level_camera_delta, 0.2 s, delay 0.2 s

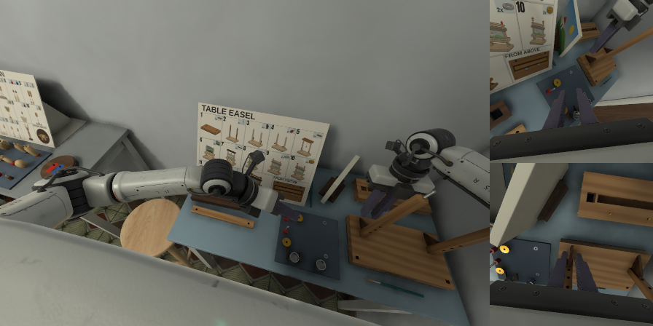R 384 546 224, -5 98 -20, 97 0 -26, 20. L 127 505 203, 71 70 -2, 59 -61 -54, 24. Base. Head 14 53. Camera 1352, 0 80 61, 100 0 0

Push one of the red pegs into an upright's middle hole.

R500500500500500500500 L513509511521522515500 B500500500
